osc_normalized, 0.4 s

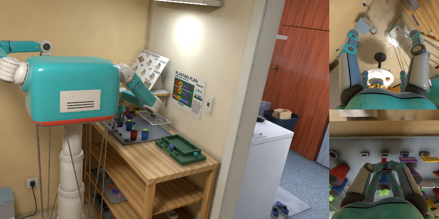R 332 -417 80, 0 0 -100, 70 -71 0, 2, tips 0 -7 123, 9 0 123, 0 8 124, -9 0 123. L 415 51 365, 0 0 -100, 0 -100 0, 126, tips 0 73 123, 73 0 123, 0 -73 123, -73 0 123. Base. Camera -1435 420 872, 78 -54 -32, -53 -84 12

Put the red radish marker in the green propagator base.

[-0.371, -0.260, 0.308, -0.039, 0.006, 0.010, 1.00, 0.000, 0.006, -0.004, -0.006, 0.000, -0.002, 0.000, -0.009, -0.007, 0.011, 0.000, -0.008, 0.000, 0.000, 0.000, 0.000, 0.000, 0.000, -1.00, 0.000, 0.000, 0.000, 0.000, 0.000, 0.000, 0.000, 0.000, 0.000, 0.000, 0.000, 0.000, 0.000, 0.000, 0.000]
